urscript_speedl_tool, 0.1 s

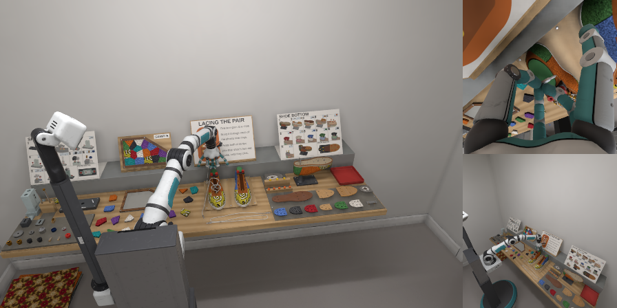R -168 1054 1555, -1 100 0, 6 0 -100, 1, tips 0 -10 133, 92 -30 144, 7 8 133, -4 3 133, -89 -29 145. Base. Camera 1203, -3 53 85, 100 5 0

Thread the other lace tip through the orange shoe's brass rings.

speedl(in_tool([-0.012, 0.094, -0.014, 0.14, -0.16, -0.38]), a=5)
rq_move(255)
set_thumb([0.000, 0.000, 0.000])
set_index([0.000, 0.000, 0.000])
set_middle([0.000, 0.000, 0.000])
set_ring([0.000, 0.000, 0.000])
set_little([0.000, 0.000, 0.000])
set_base([0.000, 0.000, 0.00])
